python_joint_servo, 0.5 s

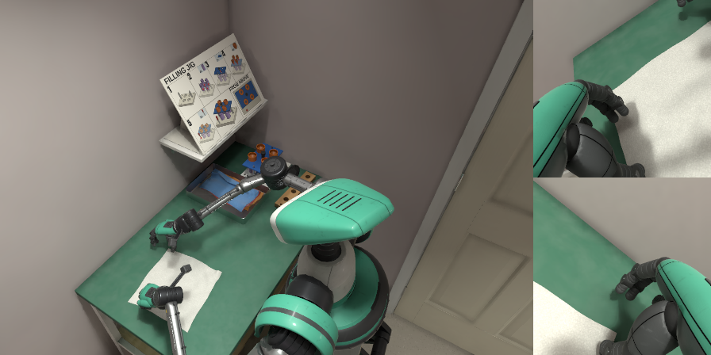R joints 91 24 -104 78 43 -47 78, 655 -37 44, 13 11 -99, 99 4 14, 58, tips 15 11 124, 24 84 126, 6 83 125, -10 41 66, -22 39 60. L joints 44 49 -47 112 37 -68 48, 530 163 52, 1 -11 -99, -100 7 -2, 59, tips 14 -10 125, 24 -84 125, 6 -84 126, -10 -40 66, -21 -39 60. Torso joints 240. Base. Camera -50 606 1273, 29 -65 -70, -91 -42 1
right.servo_j([1.590, 0.425, -1.817, 1.363, 0.755, -0.819, 1.362])
right.gripper.move(0.058)
right.move_thumb(0.015, 0.011, 0.124)
right.move_index(0.024, 0.084, 0.126)
right.move_middle(0.006, 0.083, 0.125)
right.move_ring(-0.010, 0.041, 0.066)
right.move_little(-0.022, 0.039, 0.060)
left.servo_j([0.765, 0.861, -0.815, 1.958, 0.642, -1.192, 0.842])
left.gripper.move(0.059)
left.move_thumb(0.014, -0.010, 0.125)
left.move_index(0.024, -0.084, 0.125)
left.move_middle(0.006, -0.084, 0.126)
left.move_ring(-0.010, -0.040, 0.066)
left.move_little(-0.021, -0.039, 0.060)
torso.move(0.240)
base.move(0.000, 0.000, 0.000)

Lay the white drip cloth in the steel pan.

right.servo_j([1.628, 0.523, -1.821, 1.612, 0.789, -0.944, 1.425])
right.gripper.move(0.059)
right.move_thumb(0.015, 0.010, 0.124)
right.move_middle(0.006, 0.084, 0.125)
right.move_little(-0.021, 0.040, 0.059)
left.servo_j([0.755, 0.859, -0.818, 1.962, 0.621, -1.195, 0.864])
left.gripper.move(0.060)
left.move_thumb(0.015, -0.009, 0.125)
